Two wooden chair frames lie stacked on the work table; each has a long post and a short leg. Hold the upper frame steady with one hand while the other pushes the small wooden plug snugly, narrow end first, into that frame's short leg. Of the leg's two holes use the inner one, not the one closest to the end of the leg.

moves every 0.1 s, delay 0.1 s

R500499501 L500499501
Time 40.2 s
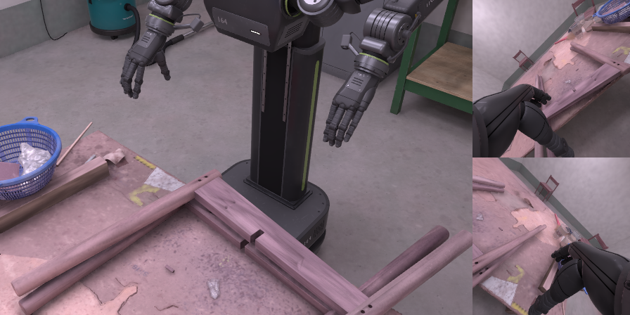C539 R453639495500600500435500424080t513490603i518589604m503590605r489590602l476588586e426569570 L553640455500600500565500576081t513510603i518411604m503411605r489410602l476412586e616574525

Lm500501500
Li498500500m500516499r500509501l500502501
Li496500500m500537488r500536496l502520506
Li496500500m501546468r502553473l505545497
Li497500500m502534464r502543457l506551473
L500499502m501515474r502519463l503531461
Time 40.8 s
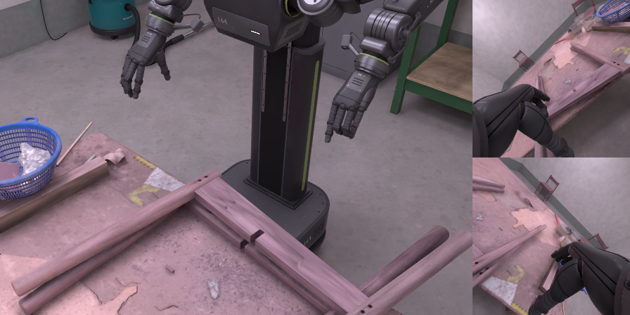C539 R453639494500600500435500424080t513490603i518589604m503590605r489590602l476588586e426569570 L553640455500600500565500576061t513510603i513411604m505462572r491466569l482466572e616575525

Lm501504489l502509469
Lm500501495l500500489
Lm500500496r500499496l501499496
Rm500499500 Lr500500498l500500498
Ri498500500m500484499r500491501l500498501 Lr500500498
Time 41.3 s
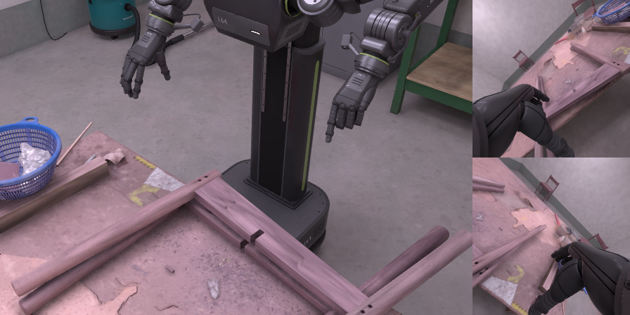C539 R453639494500600500435500424080t513490603i518589604m503589605r489590602l476588586e426569570 L553640455500600500565500576061t513511603i513411604m505464563r491467557l482467551e616575525

Ri496500500m500463488r500464495l502480506 Lr500500499l500500499
Ri496500500m501454468r502447472l505455497
Ri497500500m502466464r502458456l506449473
Rm501485474r502482464l503469461
Rm501496489l502491469
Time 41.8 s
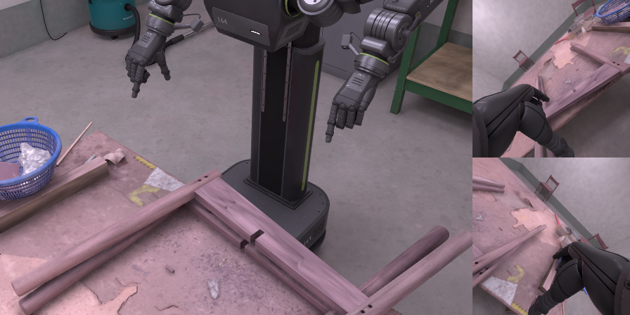C539 R453639494500600500435500424061t513490603i513589604m505537569r491533563l482532564e426569570 L553640455500600500565500576061t513511603i513411604m505464562r491467556l482467550e616575525

Rm500499494l500500489
Rm500500496r500500496l501500496
Rr500500498 Le504508498
Rr500500498l500501498 Le510520497
R500500502r500500499 Le514530496
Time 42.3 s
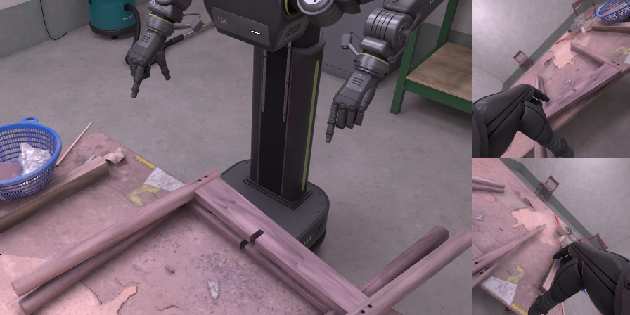C539 R453639495500600500435500424061t513489603i513589604m505537562r492533556l482533550e426569570 L553640455500600500565500576061t513511603i513411604m505464562r491467556l482467550e617577525

Le515537495
Le513538494
R499500502t500503501i500497501 L497500500t500497501i500503501e510535492
R496501504t500508501i500492501 L489503497t500492501i500508501e503526484
R492503506500499500500t500511497i500489496 L479507493t500489497i500511496e496518474
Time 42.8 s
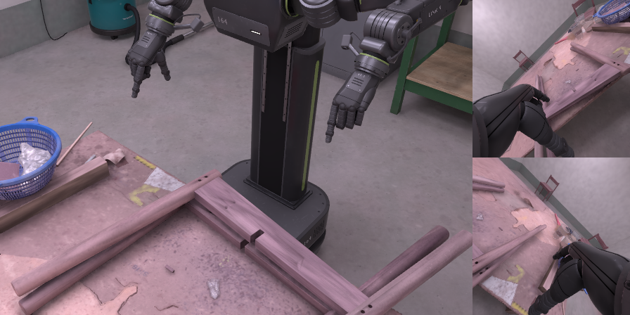C539 R453640495500600500435500424055t513493604i513585605m505537562r492533556l482533550e425569571 L552640454500600500565500576055t513507604i513415605m505464562r491467556l482467550e622591523

R488505509500498500500t500511492i500487489 L467511488t500489492i500513489e489516462
R484507511t500511487i500489487 L458514484t500489487i500511487e482520452
R482509513500497500500t500510489i500490491 L450517481t500490489i500510491e476528445
R480509514499497500500t501512493i501490496 L446519479t501488493i501510496e471537443
R480509515499497500500t501511497i501491499 L444520478t501489497i501509499
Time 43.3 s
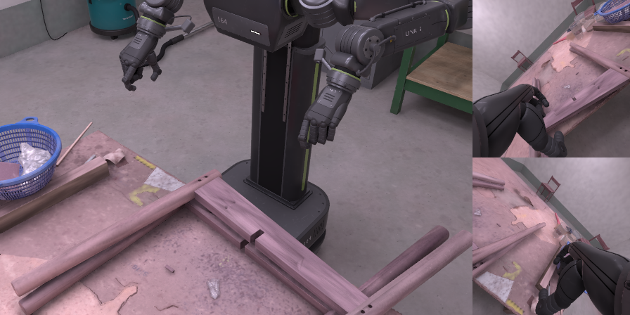C539 R446643499500600500438500422023t514514591i514563591m505537562r492533556l482533550e420570575 L533647446500600501565499576023t514486591i514437591m505464562r491467556l482467550e615601503

R479510515t501511499i501490500 L443520478t501489499i501510500
R479510515500498500500t501508500i501495500 L442520478t501492500i501505500
R479510515500498500500t500504501i500499500 L442521478t500496501i500501500
R479509515500498500500t500501499i501493497m500500499r500501498l500500499 L442521477t500499499i501507497m500500499r500499499l500500499
R480509515500498500500t499496500i500498500m501500500r500500499l501500500 L443520478t499504500i500502500m501500500r500499500l501500500
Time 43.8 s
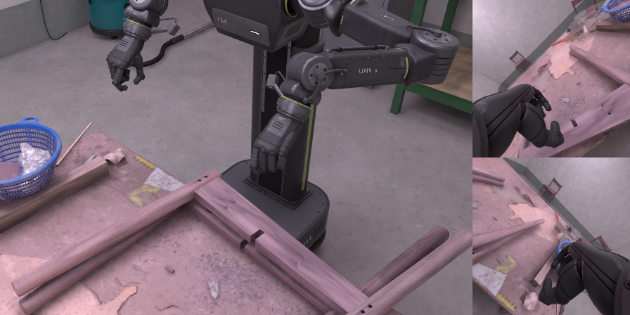C539 R438647504500600499440500420010t514523591i514556591m505536562r492534556l482533550e413573583 L511655437500600501565499576011t514477591i514444591m505464562r492467556l482467550e596620483

R479510515t500501500 L443520478t500499500m500500501e443531474
R480510515500498500500t501508497i501493498m500500499r500500499l500500499 L443520478t501492497i501507498m500500499r500500499l500500499
R479510515t501502500i500501501m499500500r500500501l500500501 L443521478t501498500i500499501m499500500r500501500l500500501
R479510515t500504499i500497499r500501500l500499500 L444524478498501500500t500496499i500503499r500500499l499500500
R479510515t500498501i499504501m500500501r500500501l500500501 L447529479t500502501i499496501m500500501r500500501l500500501
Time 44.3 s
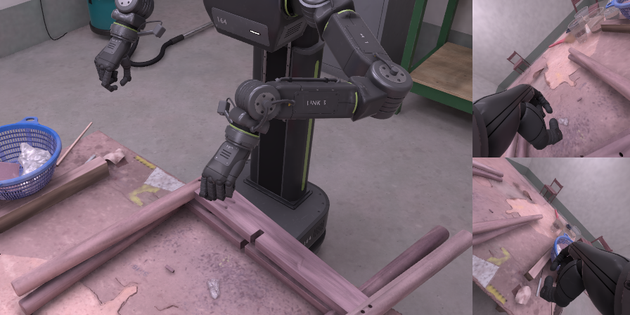C539 R429651510500600499442500418006t515526590i515552591m505536562r492534555l482533550e408577590 L487664427500600501565499576006t515474590i515448591m505464562r492467555l482467550e571632475

R480510515t500498501 L451535481t500502501
R480509515 L459543484
R481509514e487516518 L468548487
R483508513e488516517 L477547490
R485507511 L483543493
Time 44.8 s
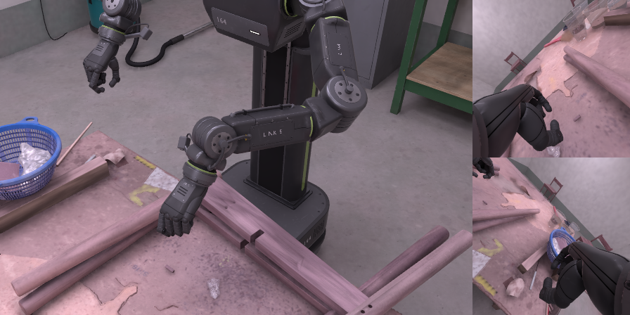C539 R420656516500600500442500418009t515524590i515555591m505536562r492534556l482533550e403582598 L470684420500600500565499576009t515476590i515445591m505464562r492466556l482467550e552640475

R488505509 L488535495
R492504507 L492526497
L496515498
R498501502 L499507500
hold
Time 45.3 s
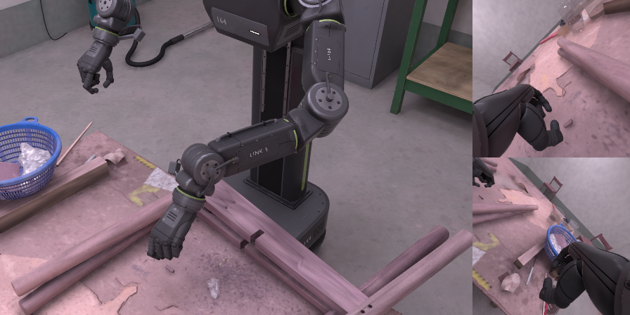C539 R418657518500600500442500418009t515524590i515555591m505536562r492534556l482533550e401584601 L467692419500600500565500576009t515476590i515445591m505464562r492466556l482467550e546643476

R500499501
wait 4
R501499502 L501498502
hold
hold
hold
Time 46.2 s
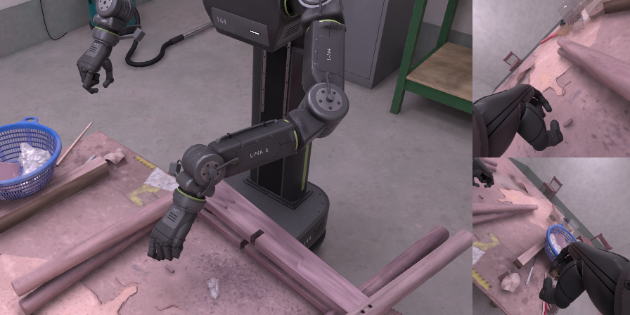C539 R418657518500600500442500419009t515524590i515555591m505536562r492534556l482533550e401584602 L467692419500600500565500576009t515476590i515445591m505464562r492466556l482467550e547643476

hold
L500504500
L500509500500499500500
L500516500501498500500
L500520500
L500522500
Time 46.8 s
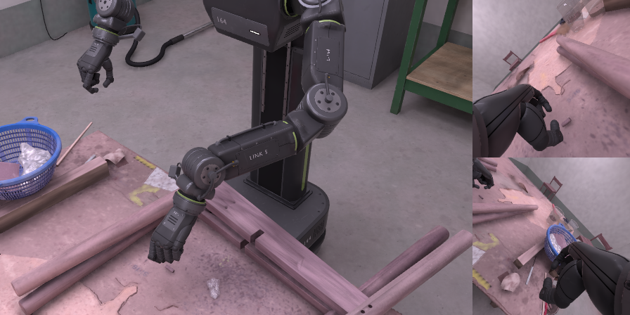C539 R418657518500600500442500419009t515524590i515555591m505536562r492534556l482533550e401584602 L467696419500600500564500576009t515476590i515445591m505464562r492466556l482467550e545645477

L500522500500499500500
L500519501
L500515501
L501511501
L501507501
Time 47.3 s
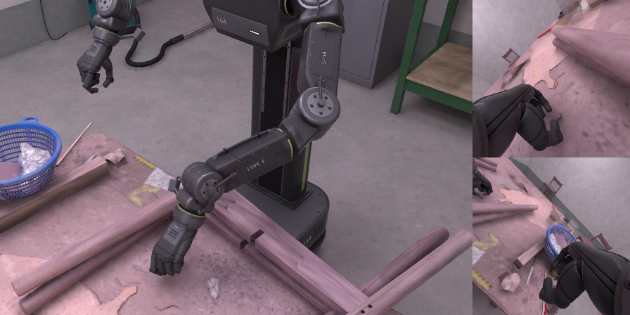C539 R418657518500600500442500419009t515524590i515555591m505536562r492534556l482533550e401584602 L467705418500600501564499577009t515476590i515445591m505464562r492466556l482467550e543648479

hold
hold
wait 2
L500500501
L500501501
L500502501
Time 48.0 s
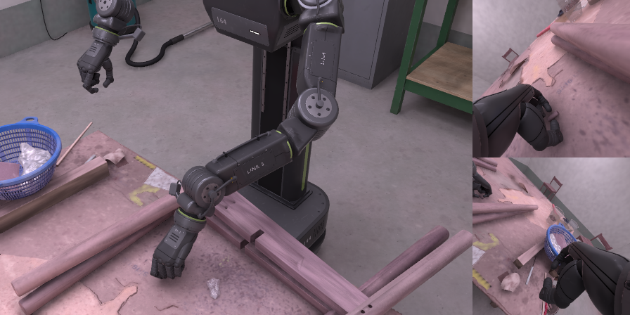C539 R418657518500600500442500419009t515524590i515555591m505536562r492534556l482533550e401584602 L467706418500600501564500577009t515476590i515445591m505464562r492466556l482467550e542648479

L501502502
L501502502t500495500i501504501
hold
L501502501i500504501
Li500504500
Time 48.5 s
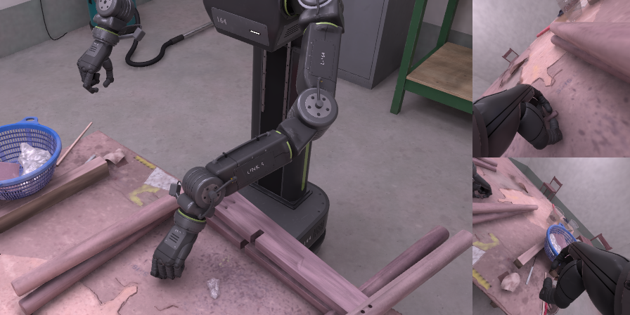C539 R418657518500600500442500419009t515524590i515555591m505536562r492534556l482533550e401584602 L467706419500600500564500577003t515472590i515448591m505464562r492466556l482467550e542648479

Li500504501
Lt500499500i500504501
Lt500497500i500504501
L501503501t500496500i501504500
Lt500500499i500501500r500500499
